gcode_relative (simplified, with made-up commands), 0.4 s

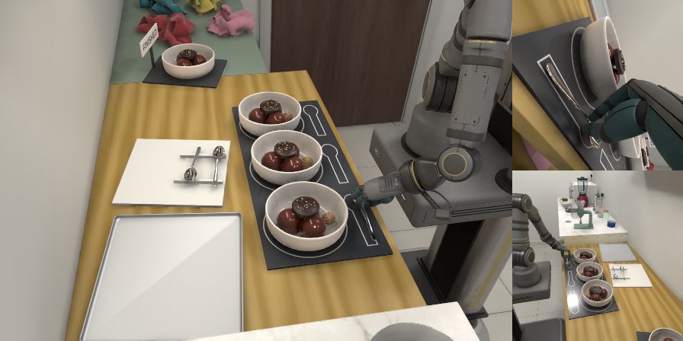R 292 167 28, 10 -45 -89, 99 -6 14, 0, tips 13 32 105, 14 47 106, 5 36 63. Base. Camera 623 815 697, -12 -76 -64, -99 16 0

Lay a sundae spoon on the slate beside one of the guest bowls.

G91 G1 X0.1 Y-0.2 Z-1.1
M100 (index) -1.2 1.8 -0.8
